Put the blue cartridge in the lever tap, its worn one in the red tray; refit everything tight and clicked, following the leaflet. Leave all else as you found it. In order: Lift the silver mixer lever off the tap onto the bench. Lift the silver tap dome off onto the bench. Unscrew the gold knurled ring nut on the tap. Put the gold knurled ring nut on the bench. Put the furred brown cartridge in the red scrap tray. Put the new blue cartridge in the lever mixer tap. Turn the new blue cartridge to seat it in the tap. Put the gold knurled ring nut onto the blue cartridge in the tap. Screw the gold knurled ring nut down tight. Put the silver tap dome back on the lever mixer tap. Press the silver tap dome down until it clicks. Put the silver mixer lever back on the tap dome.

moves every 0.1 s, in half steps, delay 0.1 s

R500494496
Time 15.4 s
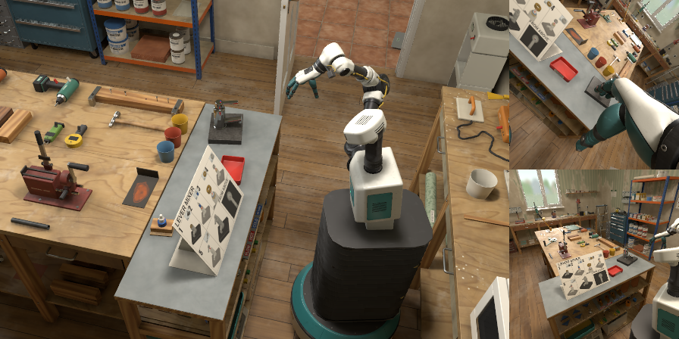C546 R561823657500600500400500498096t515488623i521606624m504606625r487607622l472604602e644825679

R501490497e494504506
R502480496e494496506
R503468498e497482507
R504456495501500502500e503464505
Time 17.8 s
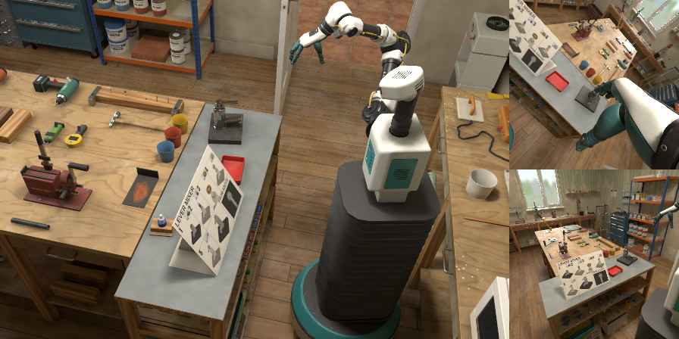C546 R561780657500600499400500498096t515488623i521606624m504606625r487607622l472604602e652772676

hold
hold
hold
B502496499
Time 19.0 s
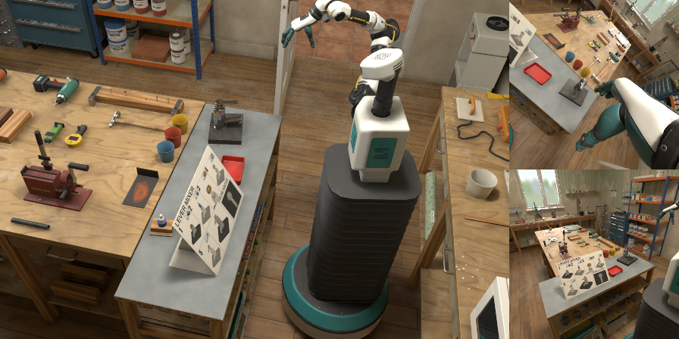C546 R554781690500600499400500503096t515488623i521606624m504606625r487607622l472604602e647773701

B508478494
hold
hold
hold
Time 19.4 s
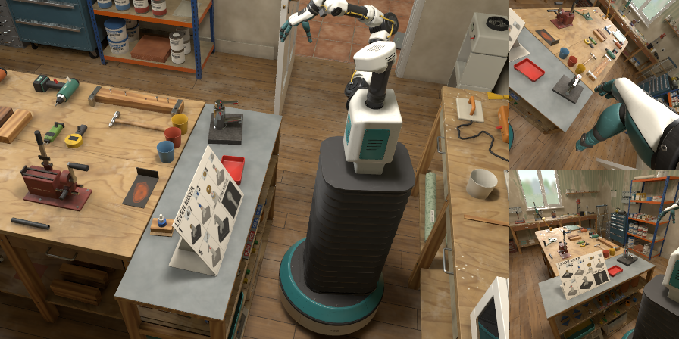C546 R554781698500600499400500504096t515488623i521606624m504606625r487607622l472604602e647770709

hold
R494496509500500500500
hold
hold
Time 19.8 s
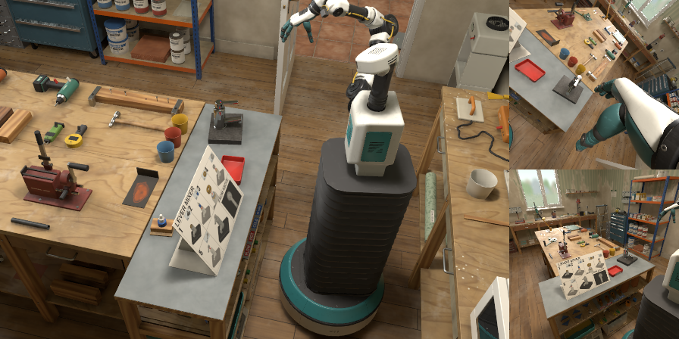C546 R554780697500600500400500504096t515488623i521606624m504606625r487607622l472604602e646772711

hold
hold
hold
R496496498i499500500m500490500r500497501
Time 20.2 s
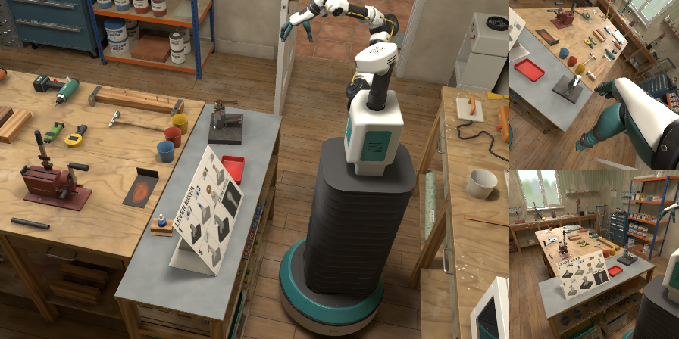C546 R554780697500600500400500504096t515488623i521606624m504606625r487607622l472604602e647772710

Ri497500500m500466493r500476499l501488505
Ri495500500m501446471r501442481l504457504
Ri495500500m502453457r502442455l507438480
Rm501476463r502466452l505453456
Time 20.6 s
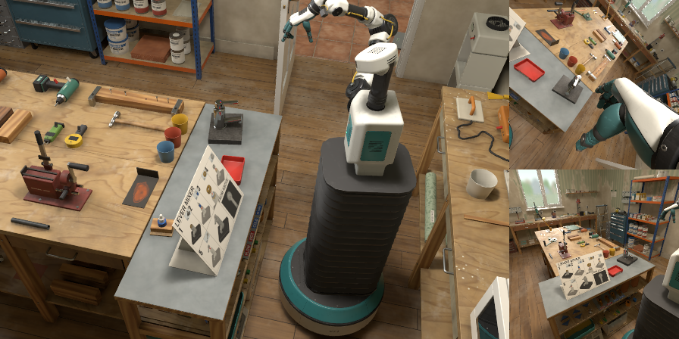C546 R554780698500600500400500504078t515488623i517605624m505557606r488559611l475571608e646772711

Rm501493482r501491470l502481458
Rm501498493l500499480
Rm500500495l500501493
Rm500500496r501500498
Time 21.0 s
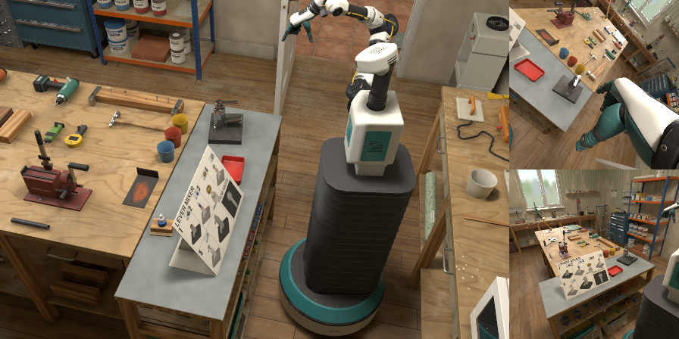C546 R554780697500600500400500504072t515488623i515605624m506543577r490539570l478538563e646772710

R496496498r501500498l501500498
R490498499500504500500r500501496
R483498504500508500500r500501497
R477500508499514503500
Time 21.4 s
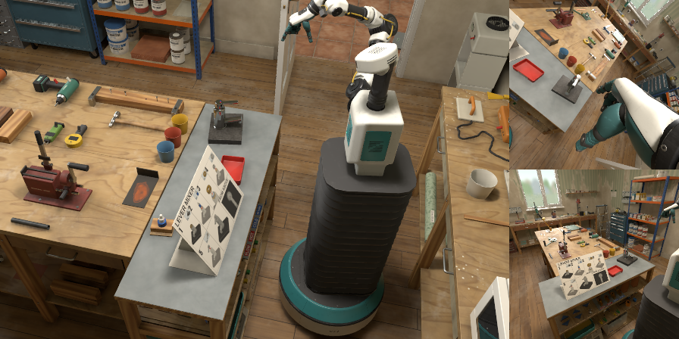C546 R553781698500600500400500506072t515488623i515605624m506543574r490540567l479539560e646772711

R471502514499518503500
R463506519499522503500
R455508522499524506500
R449510524498528508500
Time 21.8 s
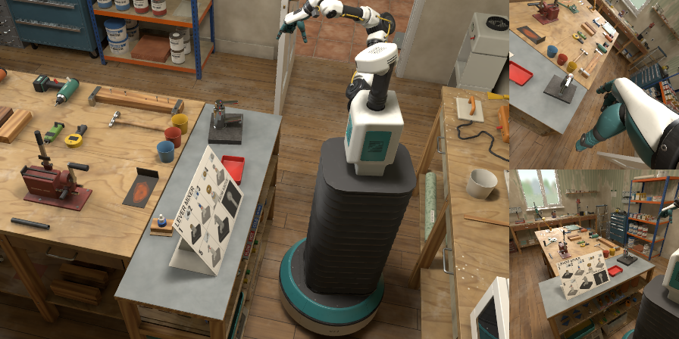C546 R547782702498600499402498519072t515488623i515605624m506543574r490540566l479539560e643771711

R445512526499530510500
R441514531499534510500
R439516530499536513500
R434516531499536517500
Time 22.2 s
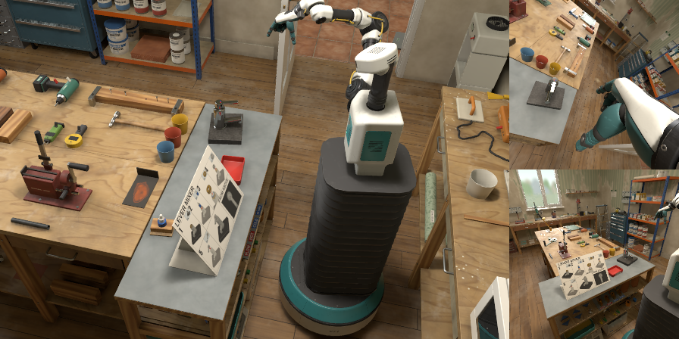C546 R536785708491600499409492540072t515488623i515605624m506543574r490540566l479539560e637772714

R431520530499536520500
R431522530498536523500
R430524528497536525500
R433524525498534530500
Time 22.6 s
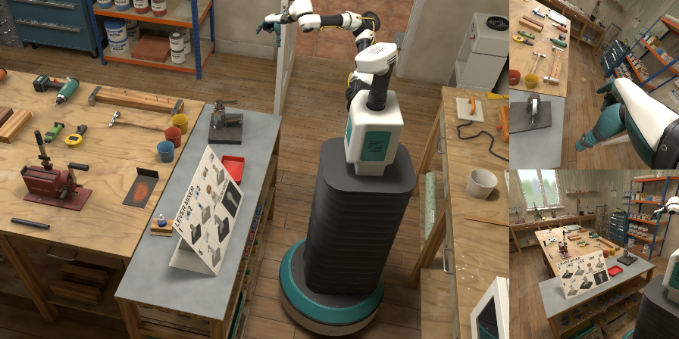C546 R523790716477597502424481562072t515488623i515605624m506543574r490540566l479539560e629774717

R435526521496530531500
R436530515496526534500
R438532511494524535500
R444534505493522538500
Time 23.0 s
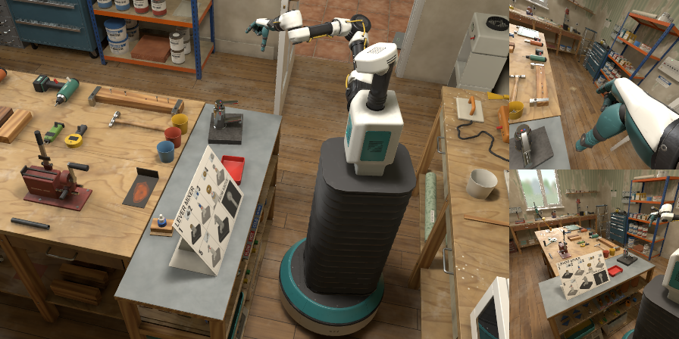C546 R509796721457590506444469576072t515488623i515605624m506543574r490540566l479539560e621780720

R450532499492518536500
R455534493492514536500
R462536489491510537500
R467538483488506536500
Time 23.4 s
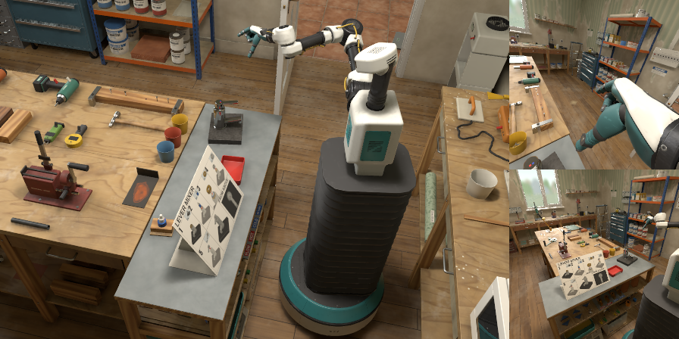C546 R498803721437577508462461584072t515488623i515605624m506543574r490540566l479539560e615786722

R474538479488502534500
R479538475488500534500
R484538472486498530500
R490538470487496528500
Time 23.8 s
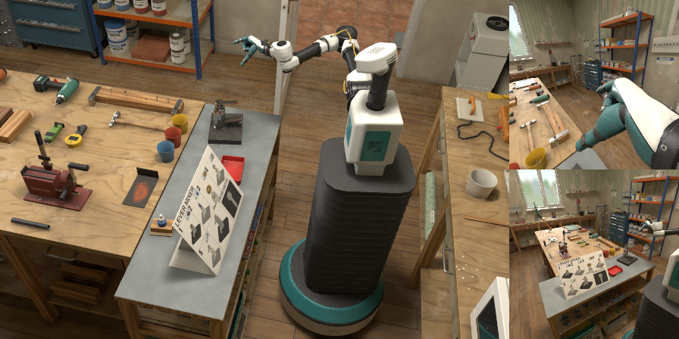C546 R492811717420560503473460588072t515488623i515605624m506543574r490540566l479539560e612795723

R495536467487494525500
R499534469488492522500
R502532470489492519500
R503530472489492516500
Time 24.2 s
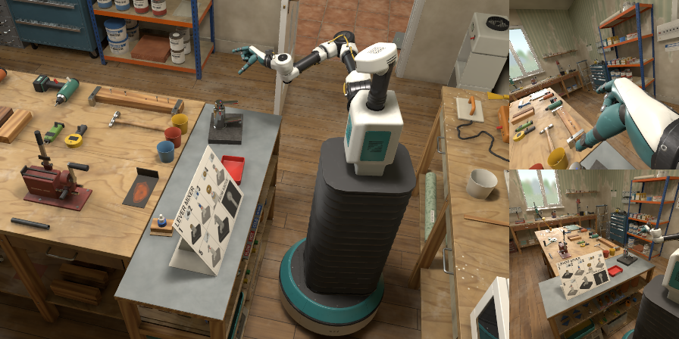C546 R491818711411546495476464590072t515488623i515605624m506543574r490540566l479539560e612802724

R506526472490492514500
R505522475490492511500
R505518478491494508500
R504514481493496507500
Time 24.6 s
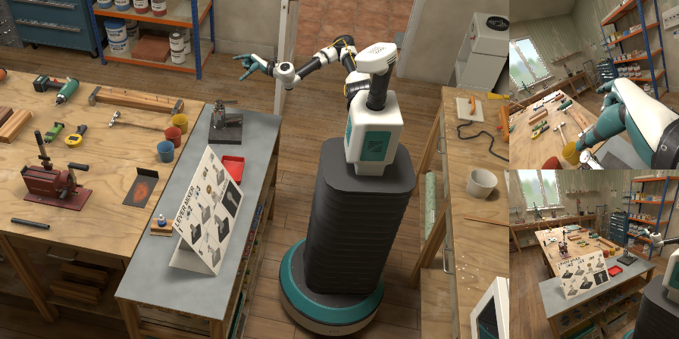C546 R492824706408537487474468591072t515488623i515605624m506543574r490540566l479539560e613807724

R505510485496496505500
R501506490
R500500496498498501500
hold
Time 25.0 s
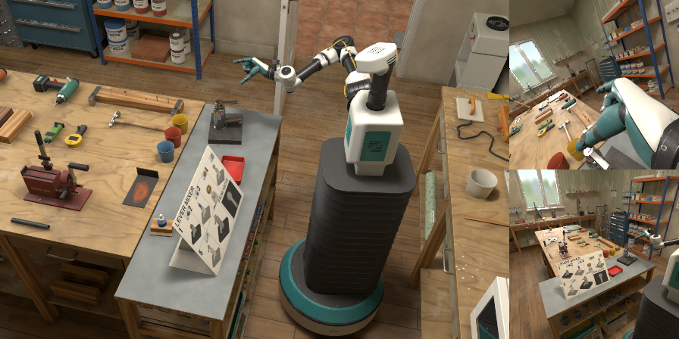C546 R493826704407534484473470591072t515488623i515605624m506543574r490540566l479539560e613809724

hold
hold
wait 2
R498494494
hold
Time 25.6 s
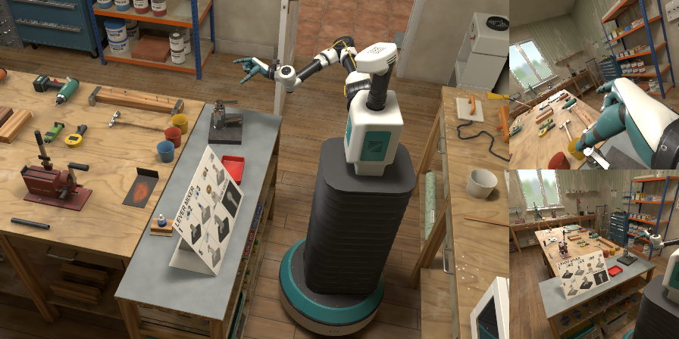C546 R493826704407534484473470592072t515488623i515605624m506543574r490540566l479539560e613809724

hold
R500498496
hold
hold
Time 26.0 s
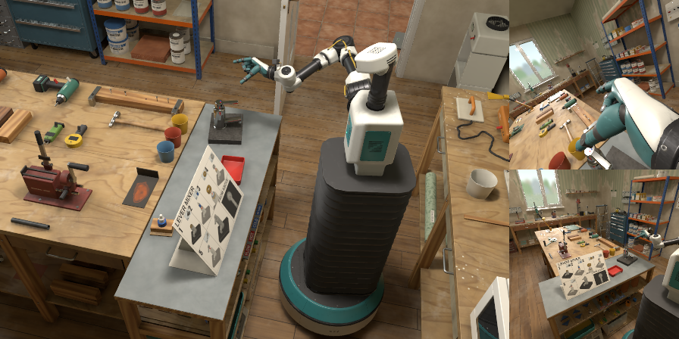C546 R493826703407534484473470592072t515488623i515605624m506543574r490540566l479539560e613808724

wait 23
R502498496
R512506492497504499500
R526518488494508499500
R540526484492510498500
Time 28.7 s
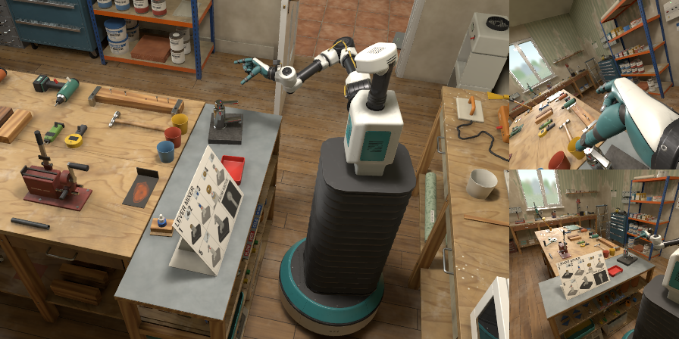C546 R494827703407534485474471592072t515488623i515605624m506543574r490540566l479539560e613810724

R547530481492512498500
R547526481491512497500
R540522481491510497500
R526514485
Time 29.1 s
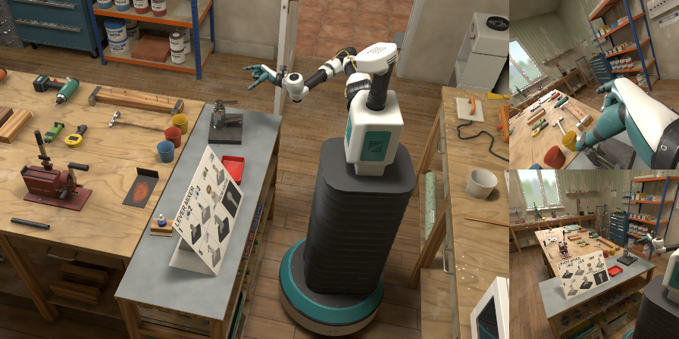C546 R504833700407535490481478596072t515488623i515605624m506543574r490540566l479539560e619822723

R511504491497502499500
hold
hold
hold
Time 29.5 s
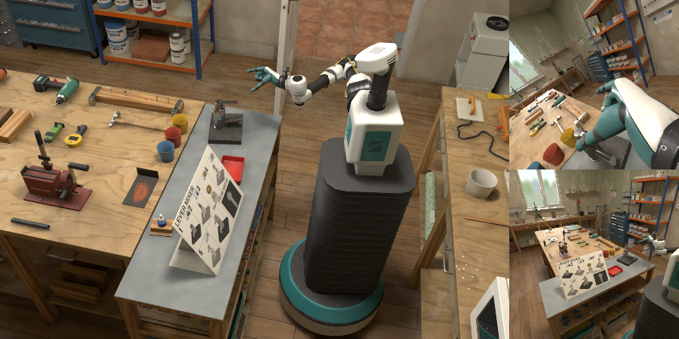C546 R506834699407535491483480597072t515488623i515605624m506543574r490540566l479539560e621830721

hold
hold
R497500495
hold
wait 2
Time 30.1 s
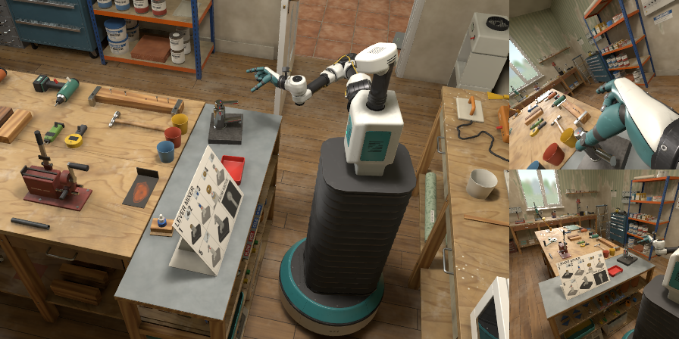C546 R506834699407535490483480597072t515488623i515605624m506543574r490540566l479539560e621828722

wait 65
R498498497492502505500t500510502i500484502
R497496499480504510500t500512502i500482502
R498496501475506514500t500514501i500486501
R498496501474506515500t500510500i500490500
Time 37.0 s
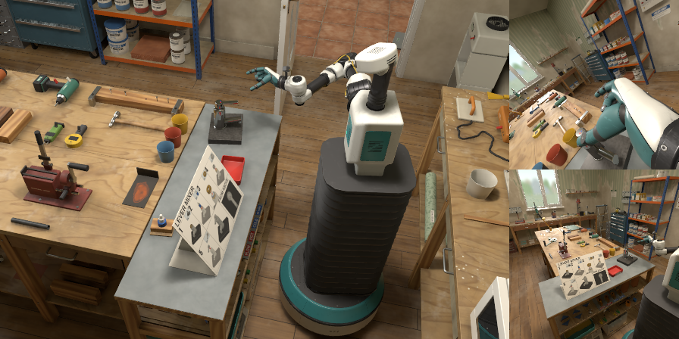C546 R506834699405531490485486598056t515496625i515591626m506543574r490540566l479539560e621828722

R501496502475504514500t500508499i500497499
R499496503475504514500t500509500i500497500
R499496503479504511500t500502500i500496500l500500499e507616452
R496496498485504510500t500514499i501482498m500500498r500500498l500501498
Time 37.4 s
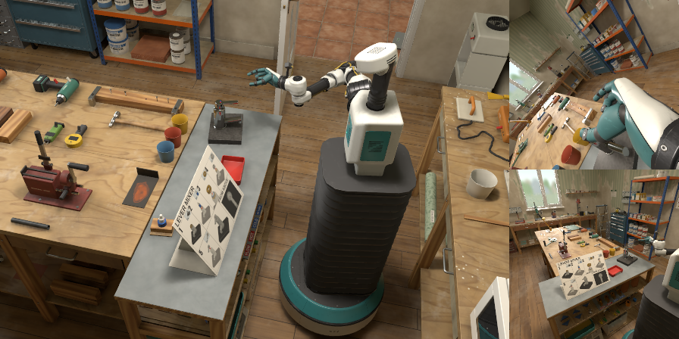C546 R506833701403519488489502599040t515509625i515584625m506543574r490540566l479539560e623838719

R495498492488502508500t500504500i501495500m500500499r499500500l500501500
R495498492490502507500t499500500i500505501m500500501r500500501
R492500505496504500500t500495500r500500501l500500501
R488504518503506493500i499504500m500500501
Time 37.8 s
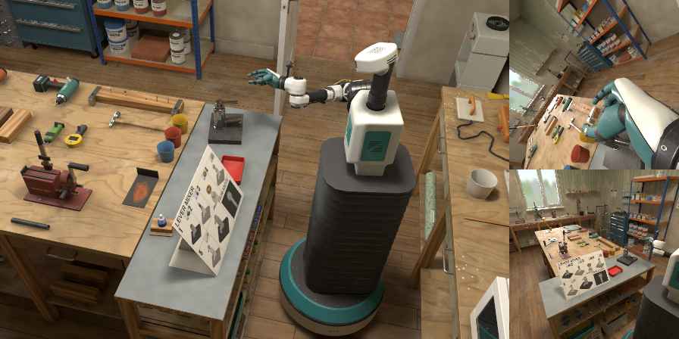C546 R506833701401513489490511599030t515515625i516577626m506543573r490540566l479539559e622857708

R479508530510508482500
R472514537514508474500
R466516539514506470500
R465520534513504468500
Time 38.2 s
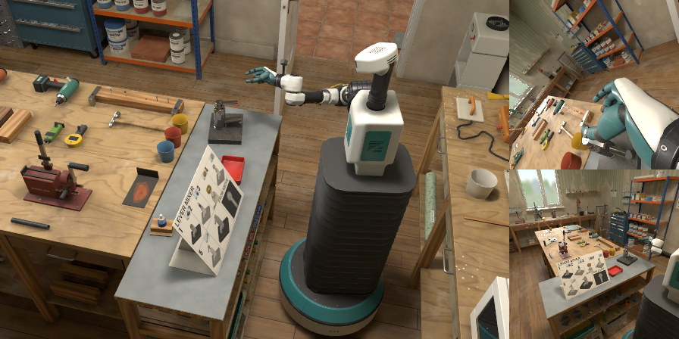C546 R503835707403523494496507600035t515512624i515581626m506543574r490540566l478539560e616861705

R464520526512500466500
R464520514510494467500
R469516503508492471500
R476512499505492478500
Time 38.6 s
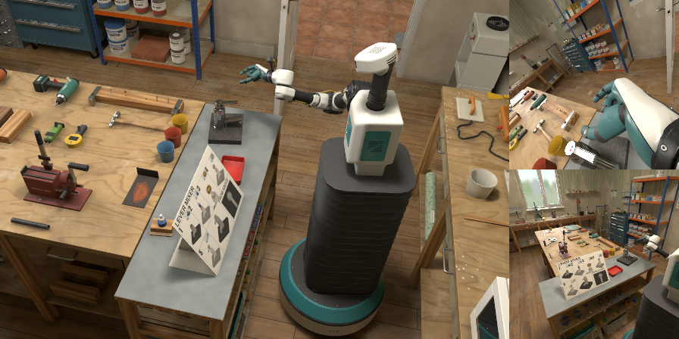C546 R496841714411545497496500600035t515512624i515581626m506543574r490540566l478539560e604867698

R486506497
R496500498502498496500
hold
R502496496500500500500
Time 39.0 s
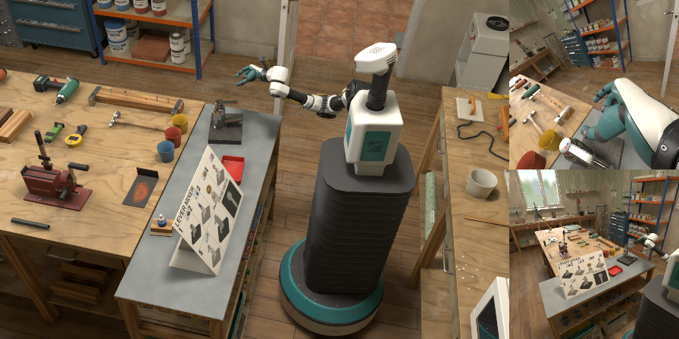C546 R492843714416554494492499600035t515512624i515581626m506543574r490540566l478539560e598869695

R501496497
R496498493501498497500
R483504485503490491500
R467514474504480483500
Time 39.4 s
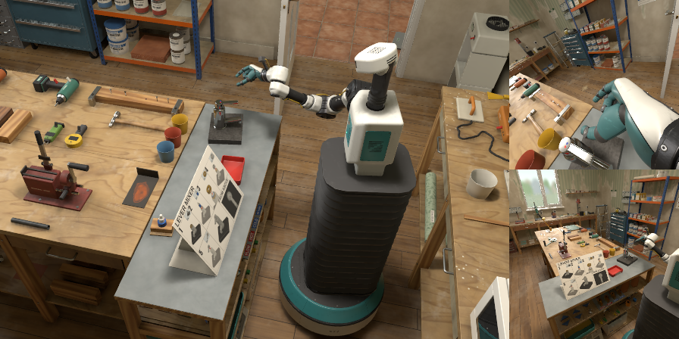C546 R492843713417556493491498600035t515512624i515581626m506543574r490540566l478539560e597869694

R453520464505470475500
R444524458508464471500
R443524456508464471500
R451520461505468475500
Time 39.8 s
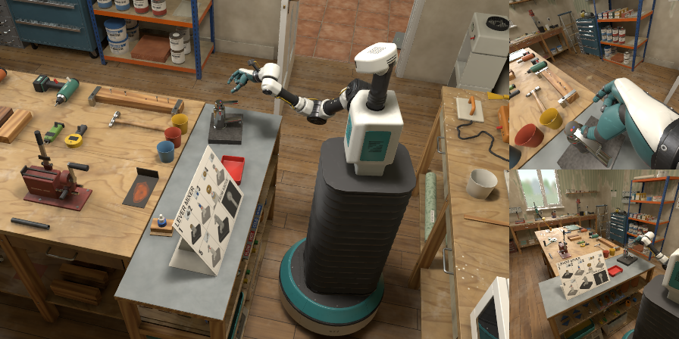C546 R482849706431569480470498595035t515512624i515581626m506543574r490540566l478539560e586870687

R463514469504476481500
R477508479503484486500
R491502487503492493500
hold
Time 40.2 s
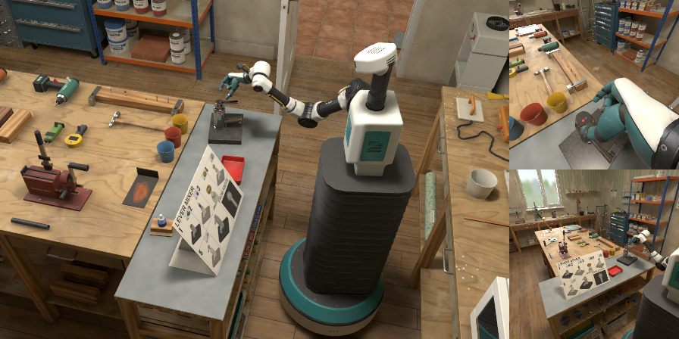C546 R476853700444578472455501589035t515512624i515581626m506543574r490540566l478539560e575868679

hold
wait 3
R502496499
R504494500
R506494501
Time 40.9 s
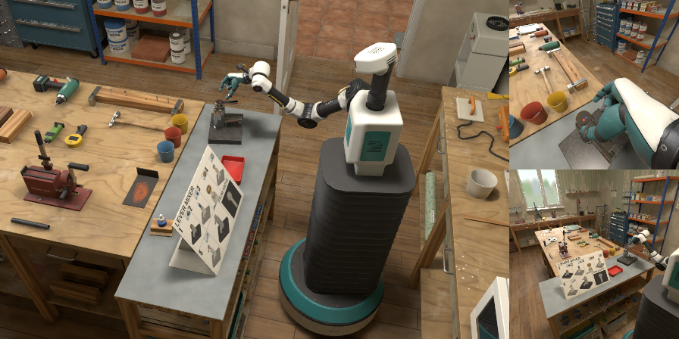C546 R476853700444578472455500589035t515512624i515581626m506543574r490540566l478539560e574868679

hold
R503496498
hold
hold
R496510493
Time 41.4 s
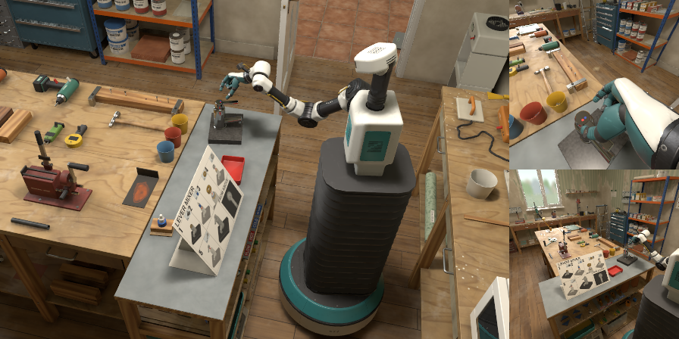C546 R476852701444578472455500589035t515512624i515581626m506543574r490540566l478539560e575868679

R485530488500498500500
R477544484
R480546484t500502500i501499500
R488540489t500513500i501488500
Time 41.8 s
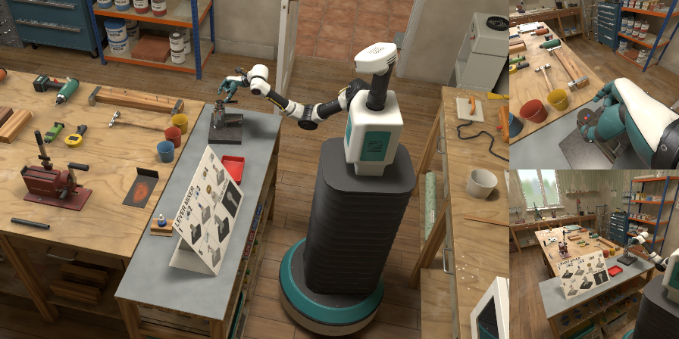C546 R473858699445578471454500589035t515512624i515581626m506543574r490540566l478539560e574870676

R495536492i500488500
R498524497t500511500i500487500
Rt500501500i500495499
R502500496t501512496i502484495m500500498r500500498l500500498
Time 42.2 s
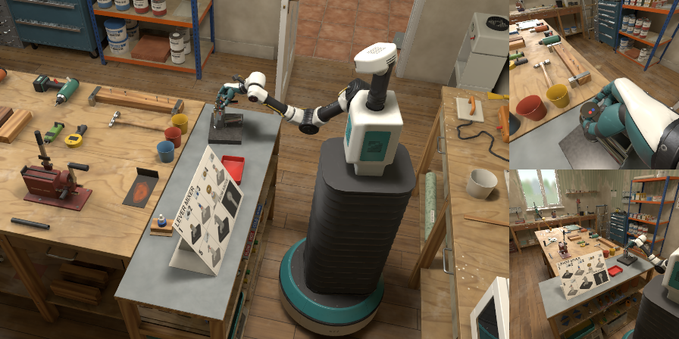C546 R471866698445578471454500589020t515523625i515572626m506543574r490540566l478539560e576873673

Rt502526491i504473490m500500497r500500497l501500497
Rt502531489i505468488m500500497r500500497
R502496496t502529490m500500497r500500497l501501497
R501492497500498500500t501531489i503467487m500500497r500500497
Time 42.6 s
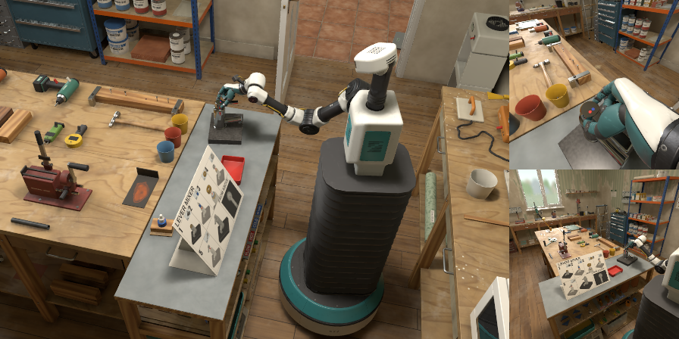C546 R471866698445578472454500589017t517524624i517570625m506543572r490540563l479539557e576873673

R498486497m500500497r500500497l500500498
R498482497m500500497r500500497l500500498
R499480498
R501478497m500500497r500501497l500501498
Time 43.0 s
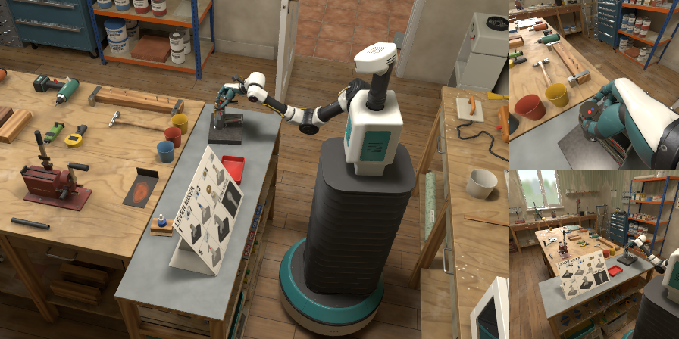C546 R471866698445579471454501589018t517524624i518570625m506543568r490540560l479540554e575872673

R501476497
R501474497t502532488m500500497l500501498
R502482499t506532488m500501498r499501499
R502484499
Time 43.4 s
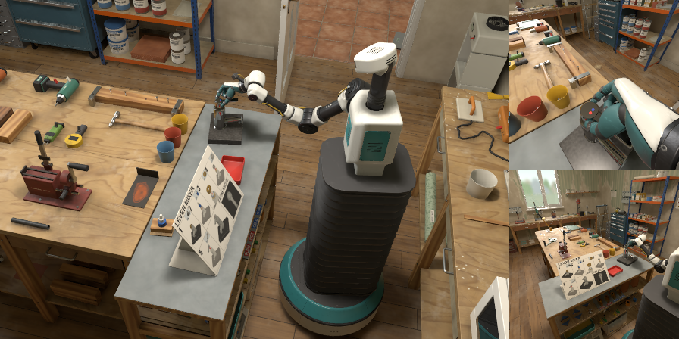C546 R471864698445578471454501589017t512524624i519569625m506544564r490541557l478541552e574872673

R502482499
R502484499t507531489m500501499r500502499
R502484499
R503486498
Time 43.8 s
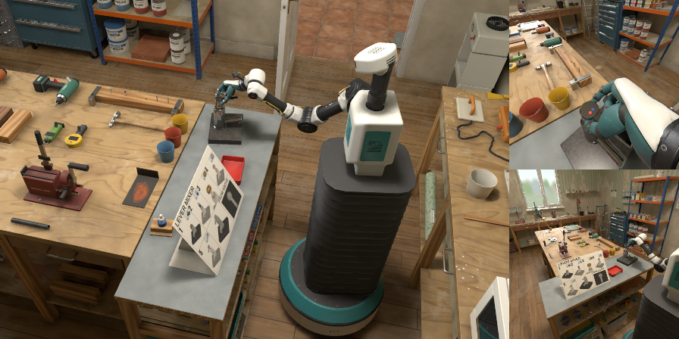C546 R471861698445578471454500589018t514524624i519569625m506545563r490542556l478542551e573871674

Rt507532488
hold
hold
R493494474500496500500
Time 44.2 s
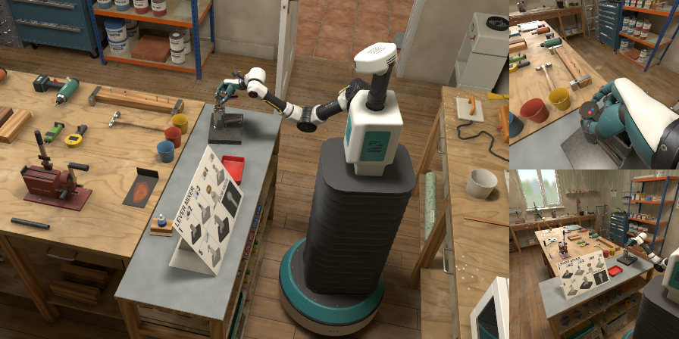C546 R471860698445578471454500589018t515524624i519569625m506545562r490543556l478542551e573870674

R481490448500490500500
R470488424502484499500t507532488
R464490411501482497500
R462502405501480497500
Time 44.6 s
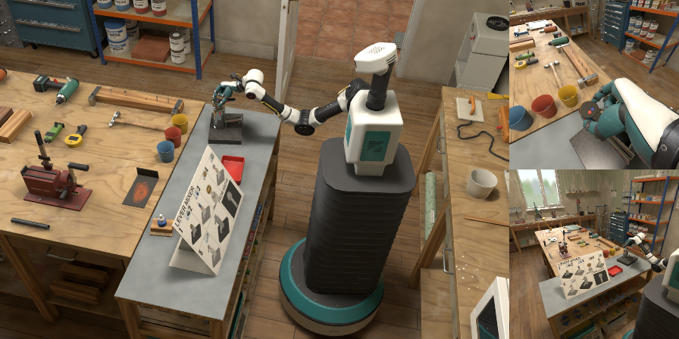C546 R467859690447579468448500586018t516524624i519569625m506545562r490543556l478542551e568870667

R464516404502478499500
R467536412502478499500
R468550418500478500500
R472564428499478498500
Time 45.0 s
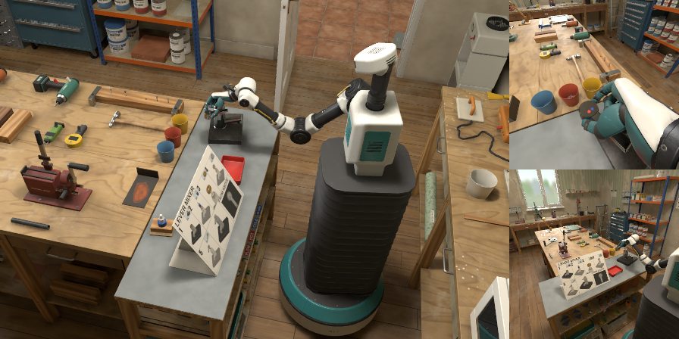C546 R459863671454580461436500577018t519524624i519569625m506545562r490543556l478542551e563870652

R474574434499478498500
R476578437500478500500
R477580439500480500500
R478580440502480499500
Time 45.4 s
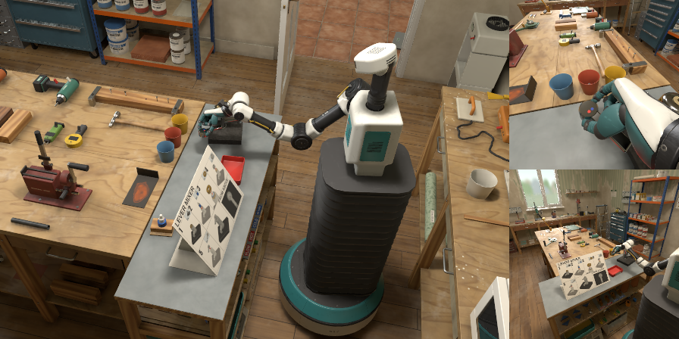C546 R453878657461580454425502566018t519524624i519569625m506545562r490543556l478542551e563871645

R479576445502482499500
R483564456500486500500
R489552469500490500500
R496540483
